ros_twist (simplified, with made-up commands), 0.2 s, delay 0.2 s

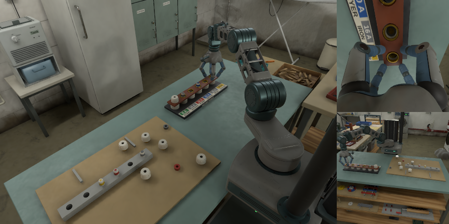R 623 -385 73, 0 0 -100, 65 -76 0, 57, tips 0 -38 157, 38 0 157, 0 38 157, -37 0 157. Base. Camera -38 634 771, 56 -53 -64, -72 -69 -4

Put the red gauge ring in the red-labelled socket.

twist: {linear: {x: -0.068, y: 0.149, z: 0.083}, angular: {x: 0.00, y: 0.00, z: 0.00}}
gripper: {position: 0.057}
thumb: {thumb_x: 0.000, thumb_y: 0.000, thumb_z: 0.000}
index: {index_x: 0.000, index_y: 0.000, index_z: 0.000}
middle: {middle_x: 0.000, middle_y: 0.000, middle_z: 0.000}
ring: {ring_x: 0.000, ring_y: 0.000, ring_z: 0.000}
cmd_vel: {linear: {x: 0.000, y: 0.000}, angular: {z: 0.00}}
